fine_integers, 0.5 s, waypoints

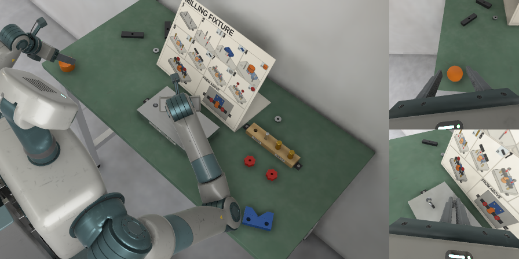R 546 172 913, 40 52 -75, 80 -60 1, 11. L 331 602 911, 54 17 -83, 30 -95 1, 77. Camera 3 -549 2124, 35 41 -84, 78 -63 2
54592,17162,91259,-24009,-12016,-9043,1071,33091,60237,91128,-28897,-4494,-8919,7713

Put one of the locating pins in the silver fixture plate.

54486,17123,89730,-24075,-11834,-8961,19,33100,60212,91103,-28834,-4540,-8902,7713
